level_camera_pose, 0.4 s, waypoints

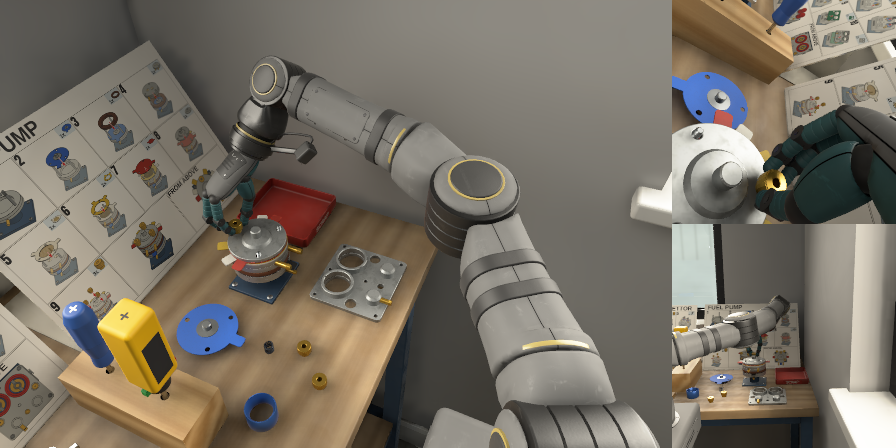R -167 532 562, 0 100 -1, -83 0 -55, 11, tips 12 27 104, 20 50 105, 5 51 105. Base. Camera 638, -2 69 72, 100 3 0
R458633391500600499417500445011t500500500i500500500m500500500 B500500500

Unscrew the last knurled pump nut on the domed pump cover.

R458633391500600499407500464014t500499500i500502500m500502500
